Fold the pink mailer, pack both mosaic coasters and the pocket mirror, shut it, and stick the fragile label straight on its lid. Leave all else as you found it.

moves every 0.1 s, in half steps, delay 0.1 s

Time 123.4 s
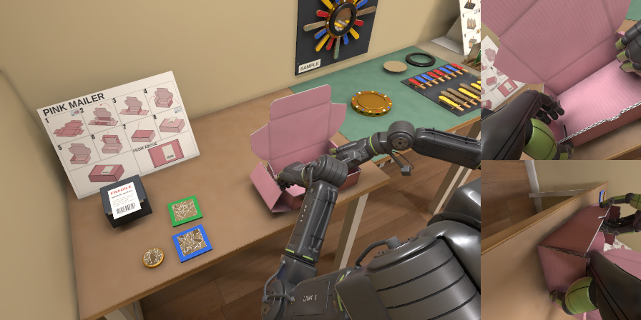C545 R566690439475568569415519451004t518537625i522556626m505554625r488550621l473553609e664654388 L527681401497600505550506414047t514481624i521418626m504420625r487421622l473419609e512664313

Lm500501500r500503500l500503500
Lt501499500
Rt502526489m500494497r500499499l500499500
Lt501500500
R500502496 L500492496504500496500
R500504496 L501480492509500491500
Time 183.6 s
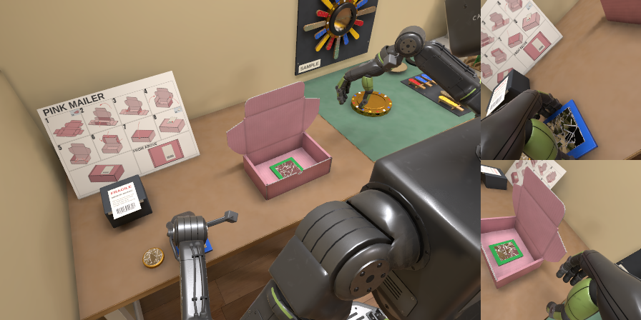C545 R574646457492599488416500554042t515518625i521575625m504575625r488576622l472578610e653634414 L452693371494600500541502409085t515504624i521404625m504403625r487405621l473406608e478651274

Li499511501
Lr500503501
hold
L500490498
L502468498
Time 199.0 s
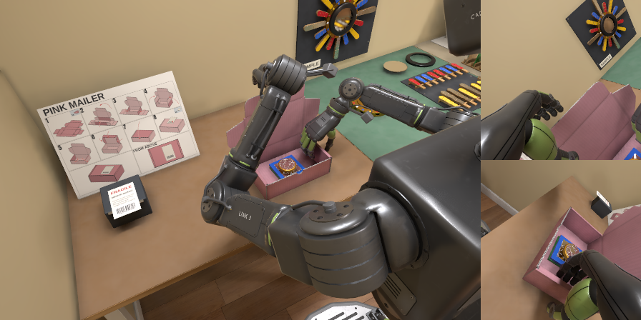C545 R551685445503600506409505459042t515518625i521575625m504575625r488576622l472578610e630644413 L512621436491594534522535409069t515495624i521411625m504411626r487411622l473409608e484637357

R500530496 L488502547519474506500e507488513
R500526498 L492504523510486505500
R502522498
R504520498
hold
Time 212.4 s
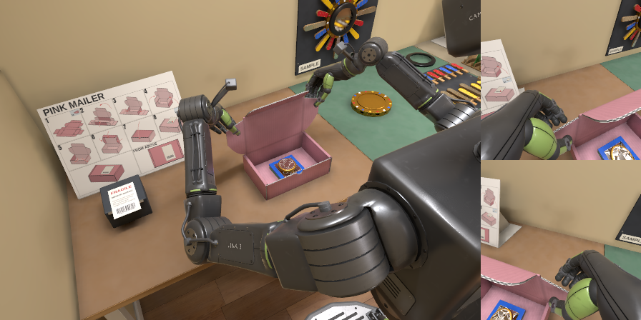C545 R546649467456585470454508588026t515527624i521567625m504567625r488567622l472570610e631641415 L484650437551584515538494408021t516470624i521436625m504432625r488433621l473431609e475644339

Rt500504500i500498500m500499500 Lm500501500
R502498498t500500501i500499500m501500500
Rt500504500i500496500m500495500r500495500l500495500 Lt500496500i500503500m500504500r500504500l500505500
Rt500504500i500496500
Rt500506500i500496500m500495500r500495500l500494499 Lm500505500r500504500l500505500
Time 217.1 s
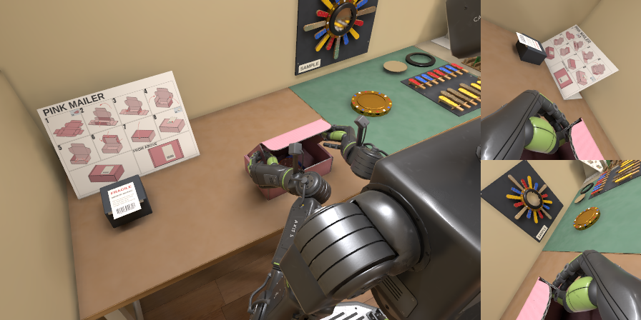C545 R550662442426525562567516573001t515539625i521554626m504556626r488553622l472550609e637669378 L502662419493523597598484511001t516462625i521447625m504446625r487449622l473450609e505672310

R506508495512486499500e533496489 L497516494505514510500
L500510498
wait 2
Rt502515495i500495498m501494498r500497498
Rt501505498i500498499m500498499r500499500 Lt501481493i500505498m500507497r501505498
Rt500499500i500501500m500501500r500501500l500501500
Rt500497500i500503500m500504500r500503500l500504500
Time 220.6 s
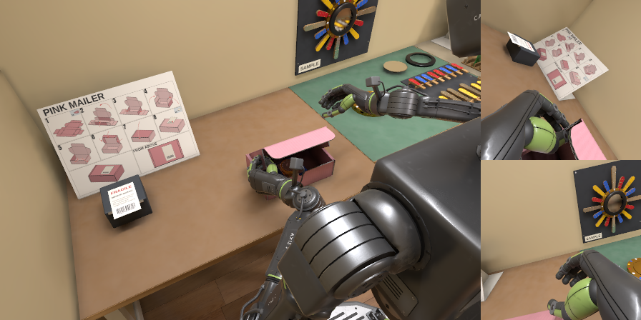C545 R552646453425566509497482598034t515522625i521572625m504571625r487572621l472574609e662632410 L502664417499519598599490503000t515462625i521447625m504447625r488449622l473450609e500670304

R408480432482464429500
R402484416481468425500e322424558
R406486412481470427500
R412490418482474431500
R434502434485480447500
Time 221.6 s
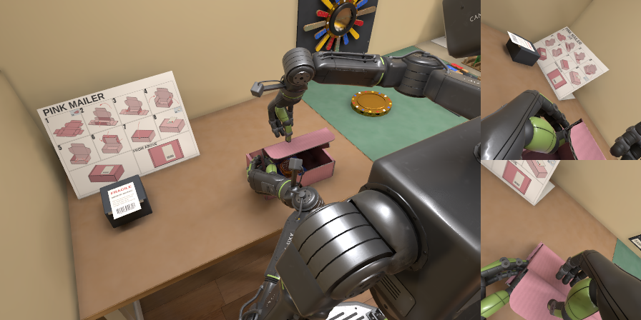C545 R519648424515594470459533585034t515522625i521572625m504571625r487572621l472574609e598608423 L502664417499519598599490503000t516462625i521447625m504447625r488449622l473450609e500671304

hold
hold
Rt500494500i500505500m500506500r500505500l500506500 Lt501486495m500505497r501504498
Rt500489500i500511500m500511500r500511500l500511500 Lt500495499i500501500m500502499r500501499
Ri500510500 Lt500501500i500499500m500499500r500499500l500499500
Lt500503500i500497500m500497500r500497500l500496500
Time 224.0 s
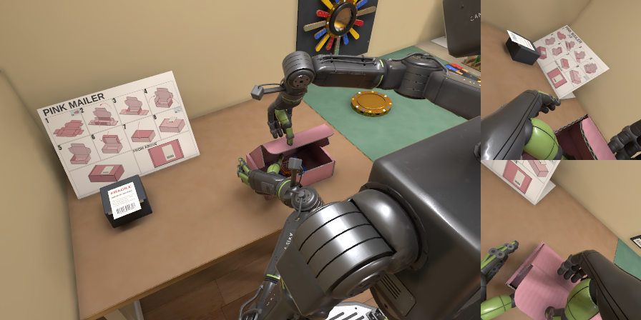C545 R519649424514594470459533585056t515511624i521582625m504582625r487583621l472584609e598608423 L502665418500520598599490503096t515511623i521395624m504395625r488394621l473400604e500670304

L515492467500508500500
L518488454500510502500
L515486446500510502500e476486452
Rt500499500 L494490450e466478453
L470494460500504500500e458474458
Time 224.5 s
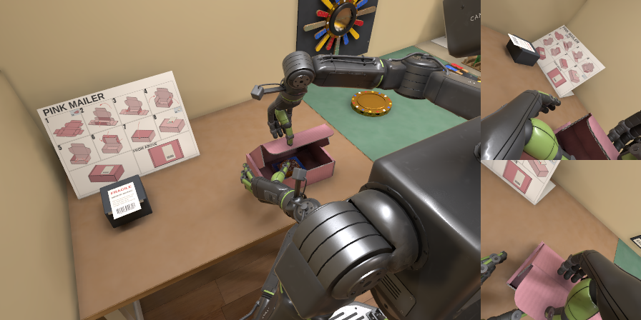C545 R519649424514594470459533585056t515512625i521582625m504582625r487583621l472584609e598608423 L505662407506520598599490495096t515511623i521395624m504395625r488394621l473400604e497669295

L461496473494506505500
L462496483489510511500
Rt500501500 L472496499482518520500
L483500512472526529500
L490502523463534537500e422446531
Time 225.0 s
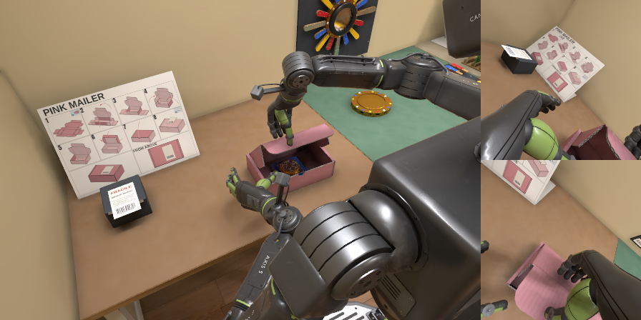C545 R519649424514594470459533585057t515511625i521582625m504582625r487583621l472584609e598608423 L496662403514531594599500485096t515511623i521395624m504395625r488394621l473400604e484660287

L493502529458538544500e420440543
L491500533456540546500e426438553
L493502533456540544500e439442556
L495502533456542544500e449446561
L495504533456542544500e460450566
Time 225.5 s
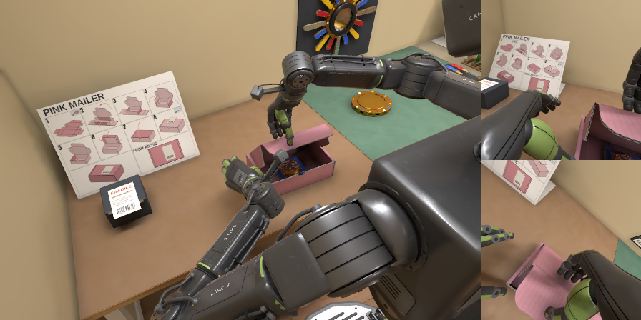C545 R519649424514594470459533585056t515511625i521582625m504582625r487583621l472584609e598608423 L494665411522571567582523448096t515511623i521395624m504395625r488394621l473400604e465646299

Rt500501499 L493506535456542542500e470452571
L489508539455544538500
L482514544456548528500
L472520547459548516500
L460526550464546497500
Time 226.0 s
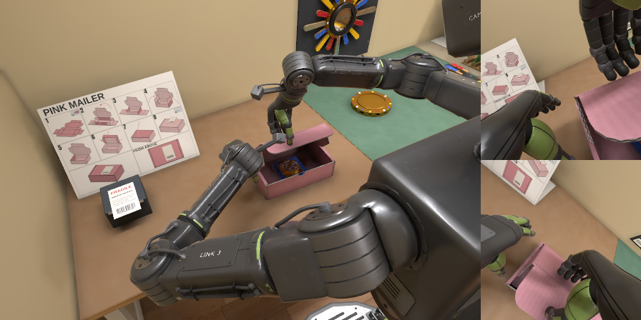C545 R519649424514594470459533585056t515511624i521582625m504582625r487583621l472584609e598608423 L489670420513596524545516412096t515511623i521395624m504395625r488394621l473400604e457633317

L458530552466544483500
Rt500500501 L474528547476540476500
L500528540488538473500
L525528534497536472500
L545526530505534471500
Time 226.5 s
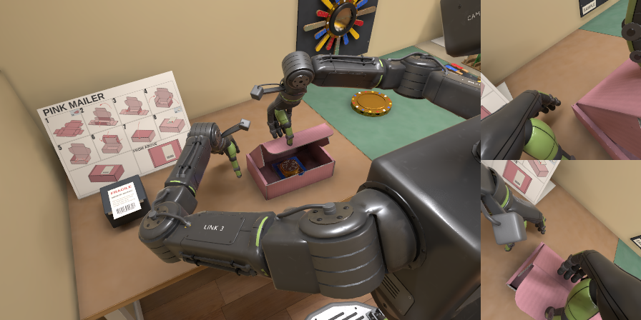C545 R519649424514594470459533585056t515511624i521582625m504582625r487583621l472584609e598608423 L484678431533594493508490401096t515511623i521395624m504395625r488394621l473400604e459626333

L552524519508530473500
L549520512508524479500
L536510497505514488500
L524504482501508494500
L511498483
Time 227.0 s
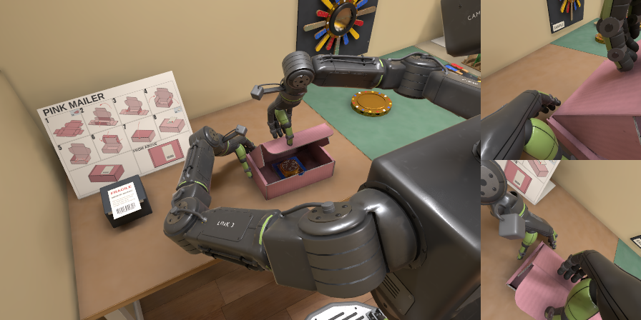C545 R519649424514594470459533585056t515511625i521582625m504582625r487583621l472584609e598608423 L496683435549587489485495401096t515511623i521395624m504395625r488394621l473400604e467634341

hold
hold
L504498500
hold
hold
L504498500
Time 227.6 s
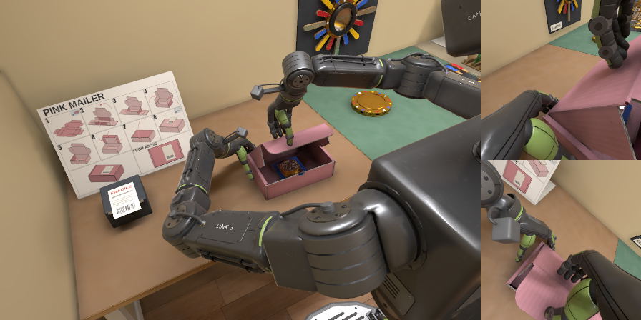C545 R519649424514594470459533585056t515511625i521582625m504582625r487583621l472584609e598608423 L496683433549586488484496401096t515511623i521395624m504395625r488394621l473400604e467634340

Rt500500499
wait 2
Rt500501500
hold
R504500496506500501500
R507504491515502507500
R511508487521504510500
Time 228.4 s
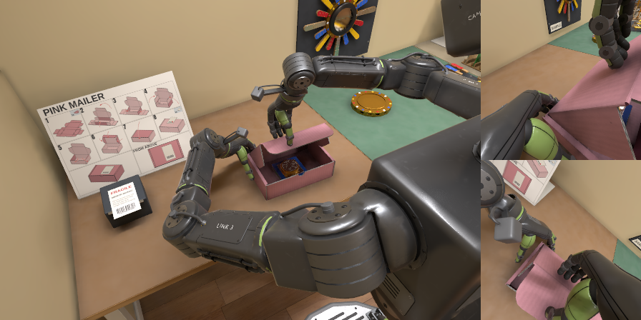C545 R519649424513595473459530586056t515512624i521582625m504582625r487583621l472584609e598608423 L497683433549586488484496401096t515511623i521395624m504395625r488394621l473400604e467634340

R513510483525504512500
R512510481527504512500
R513510483529504511500t499499501e510504503
R513510483527504512500
R513510483527502512500
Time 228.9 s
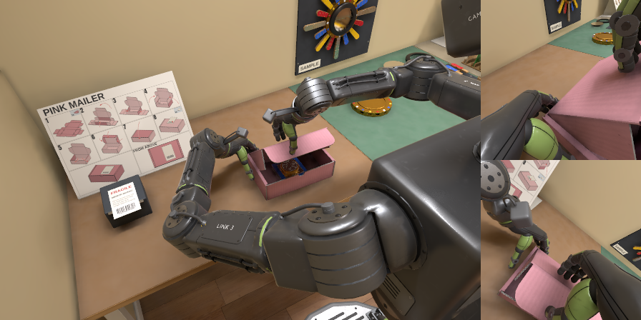C545 R522652421502600497461504592056t515512624i521582625m504582625r487583621l472584609e602610424 L497683433549586488484496401096t515511623i521395624m504395625r488394621l473400604e467634340

R511514485527502514500
R507520489527502514500
R504524496527500512500
R500528502525500510500
R497530512517500507500t500501499
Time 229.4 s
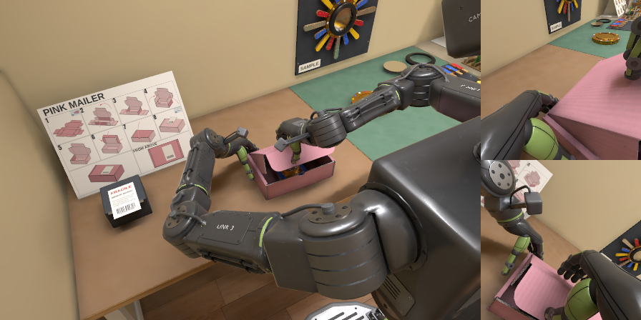C545 R522657419491597522463477590057t515510625i521582625m504582625r487583621l472584609e602614424 L497683433549586488484496401096t515511623i521395624m504395625r488394621l473400604e467634340

R492532525504500502500e502508498
R489528533492500497500
R489522535483500493500t501504500 L504498500
R492514527483500493500t501506500 Li500502501
R497504514t501507500
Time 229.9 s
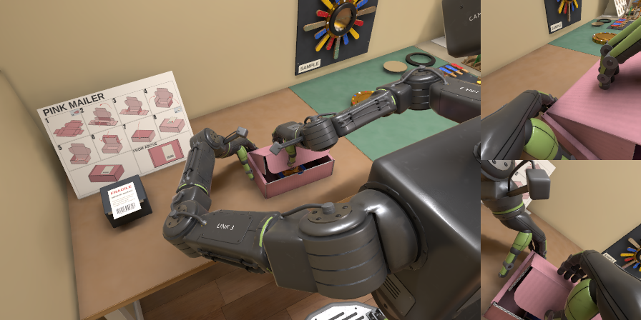C545 R520664425493598518463481591061t514507624i521582625m504582625r487583621l472584609e603616423 L496683433549586488484496401096t515511623i521394624m504395625r488394621l473400604e467634340

R501500506t501508500
Li501503501
Rt502509501 Li501503501
hold
Rt502509500 Li501503501
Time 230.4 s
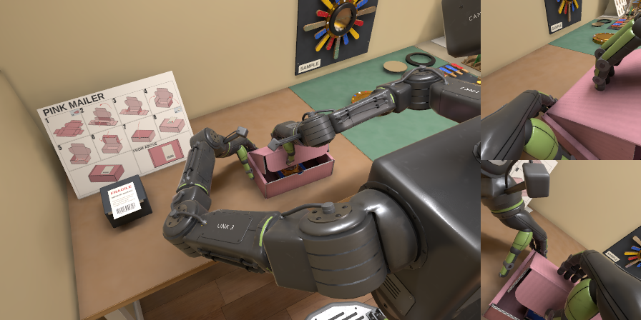C545 R520664426493599516462483591058t514509624i521582625m504582625r487583621l472584609e603616423 L497683434549586489484496401096t515511623i520394624m504395625r488394621l473400604e467634340

hold
R500498504t502508500
R499498510 Li502503501
R497498514
hold
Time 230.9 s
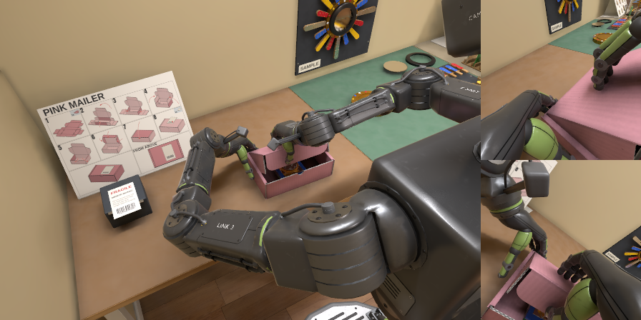C545 R519665427493599516462483591056t515512625i521582625m504582625r487583621l472584609e603616423 L496683434549586489484496401096t515511623i521396625m504395625r488394621l473400604e467634340

hold
hold
R504512498502500500500 Li501501501
R507524491504500500500
R511530485510500503500t501505499
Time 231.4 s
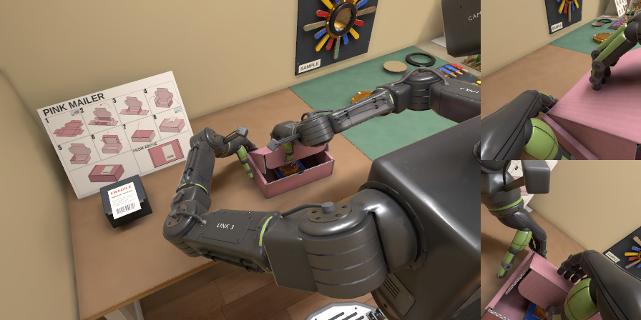C545 R519666427494598517462482591055t516513625i521583625m504583625r487583621l472584609e604617423 L496683434549586488484496401096t515511623i521396625m504395625r488394621l473400604e467634340

R512532481515500507500t501504499
R512526479510502505500e497516494
R512516479i500497500m500495500 Li501502501
R510506481490500495500t500505500i500498500m500498500r500497500l500498500
R508500481479500492500t500509499i499494500m500496499 Li499500500
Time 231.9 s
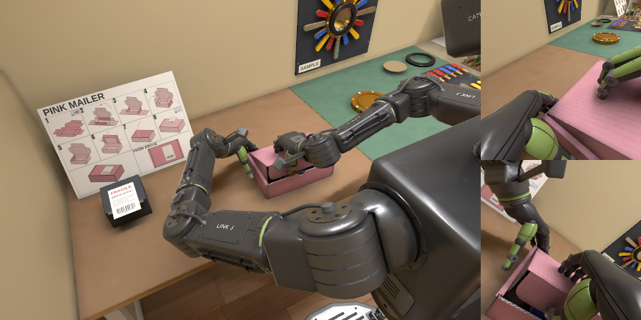C545 R521671423490596525463473589061t516511624i521586625m504588626r487583621l472584609e603621422 L497683433549586488484496401096t515511623i522396625m504395625r488394621l473400604e467634340

R507494485473500488500 Li499499500
R505492486473500488500r500499500
R507496485475500490500t500506500i500495500r500499500 Li500498499
R508500479477500490500t500506500i500494500m500495500r500499500l500499500
R512510475485500493500t500507500i500493500m500495500
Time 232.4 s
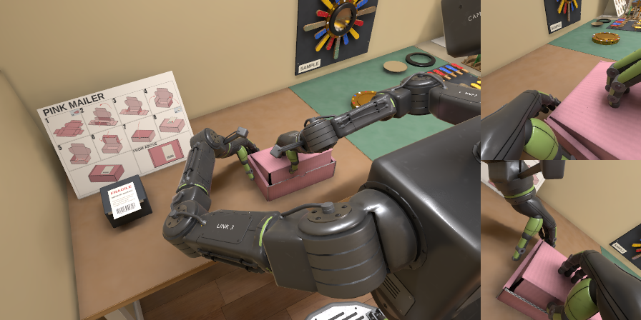C545 R523669419498600505462494592053t516518624i521584625m504588625r487581622l472582609e604620422 L497683433549586488484496401096t515511623i521396625m504395625r488394621l473400604e467634340

R513520471492500497500t500501500m500495500r500501500l500503500e498508496
R512530475t499489500i501500500r500502500l500503500
R509530483t499488501
R505520490t499491501i501502500m500498501
R504508496t500497500
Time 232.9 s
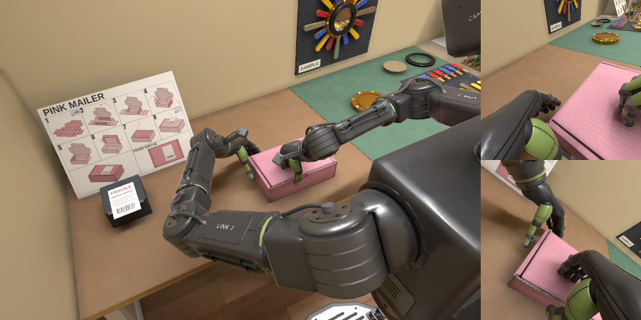C545 R525675414500600501462499593056t515512624i521583625m504583625r487582622l472585609e604622422 L497683433549586488484496401096t515511623i521395624m504395625r488394621l473400604e467634340

Rm500498501
hold
R504498498t500505500i499494500m500493500r500495500l500495500 L500496498t500495501i500508501m500506500r500507500l499506503
R504480498i499489500m500489500l500490500 L483492487500496500500t500489501i500516501m500512500r500513500l499511505
R504460502500498498500t500505500i500495500m500494500r500495500l500495500 L464482475500492500500t500486501i500515501m500512500r500512500l500511504
R511446511500490498500t500504500i500495500m500495500r500495500l500496500 L442464463t500488500i500512500m500512500r500512500l500512502
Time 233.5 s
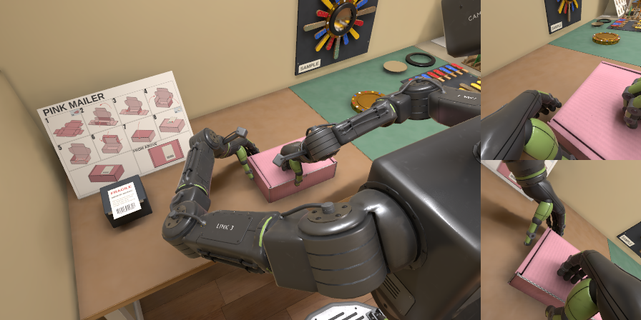C545 R525674413500600500462500593049t515514624i521578625m504577626r487579622l473580609e604622422 L495683433549586489485496401089t515506624i521403625m504401625r488401621l472405607e466634339

R524446524498478498500t500504500r500495500l500498500 L428446456502496500500t500489500i500512500m500512500r500512500l500512500
R546458548494460497500t500504500i500497500e589456530 L415438449506494503500t500489500i499500500m500512500r500512500l500512500e458464439
R568470568493442495500t501500500i500499500e623456527 L410440440513490509500t500489500i500496500m500512500r500512500l500511500
R579478577493434495500t500505499i500497499m500498499e634456516 L411456430522482516500t500490500i500494500m500512500r500512500l500505500
R581480579491430493500t500502500i500499500m500500499e625452505 L414476419528474522500t500490500m500512500r500511500l500504500
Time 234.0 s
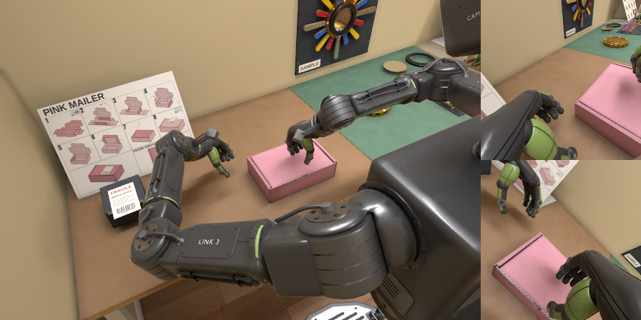C545 R534663423504600498438504578038t515519624i521573625m504572626r487573622l473575609e621613427 L474670421547588497492501400056t515488625i521413626m504419625r488420621l473424609e456627323

R577480575491432493500t500505500i500497500m500499500e600452497 L420488419532472523500t500490500m500505500r500505500
R573482576493434495500t500500501i500501500m500501500 L425494420534472525500t500497500m500504500r500504500
R566484568494440497500i500501500 L435496429532474523500t500496500
R548488548496458498500m500501500 L453496450524482518500t500497499i500503500m500503499r500498500l500497500
R529494528498474498500 L473498472515488511500t500498500i500506500m500501500r499500500l500501500
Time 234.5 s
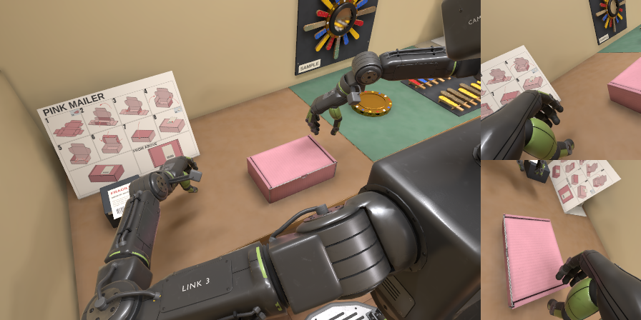C545 R554658442511599496405512528035t515522625i521571625m504572625r487573622l473575609e646603427 L452667401523592532513530406042t515477625i521411625m504430625r488430621l473428609e451617289

R520496518498482498500 L482498480511492507500i500512500
R520496516498484498500 L482498480509492505500i500512500r500502500
R522496516500484498500 L482496478509492507500i500512500
R520494516500484498500 L484496477509492507500t500496499i500501500m500501500
R520494516498484498500 L484498477509492507500t501490497i500501499m500502499
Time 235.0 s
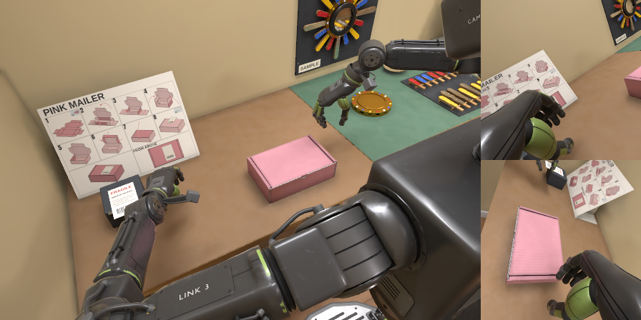C545 R560657449513599496401514510036t515521625i521572625m504572625r487573622l473575609e648603426 L445667395513589544518541411032t515475625i521425626m504431625r488431621l473429609e451610281

R520494516498484498500 L484500481510492505500t500498500i500502500m500501500e507498483
R520494516498484498500 L482498482511492507500t500503501i500506500m500499500e512516477
R517494515500486498500 L480500480511492507500
R515498511500488498500 L480500476511492509500
R513496509500490500500 L477498470511490509500e529542463
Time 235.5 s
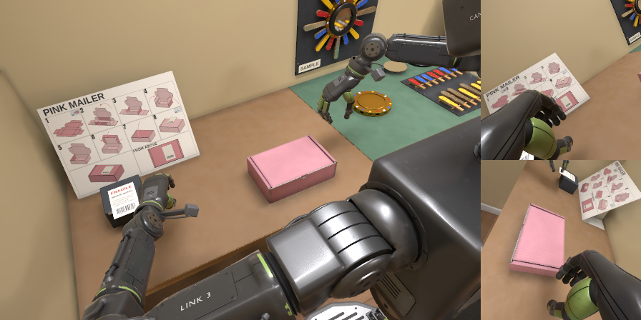C545 R564656453516599497401515495036t515521625i521572625m504572625r487573622l473575609e647603426 L440666391504585553522551417028t515474625i521430625m504432625r488431621l473429609e454612275

R513496509498492500500 L477496472513490509500e533548465
R511496509498492498500 L475496472513490509500e539560468
R511496509500492498500 L476496474511490509500
R511494509500492500500 L476496474511490509500
R511496507500492500500 L471498470515488513500e565586482
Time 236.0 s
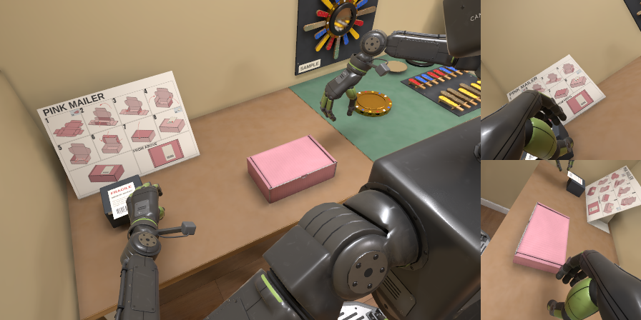C545 R567655456517599497402516486036t515521625i521572625m504572625r487573622l473575609e646603426 L432666384492579561525561425028t515475625i521431625m504431625r488431621l473429609e463626266

L456500458522482516500e596620493
L443502447528478520500e616634518
L444516455526478520500e605620549
L452532478520484516500
L466542503513490511500
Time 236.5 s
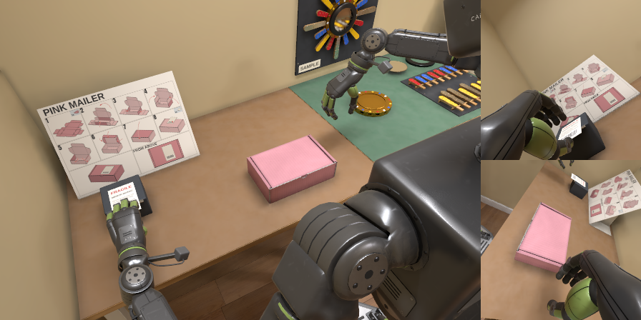C545 R568655457517599498403516483036t515521625i521572625m504572625r487573622l473575609e646603426 L419667373471563572526578443028t515475625i521431625m504431625r488431621l473429609e487655268

L480544518
L489530515
L496510504
hold
hold
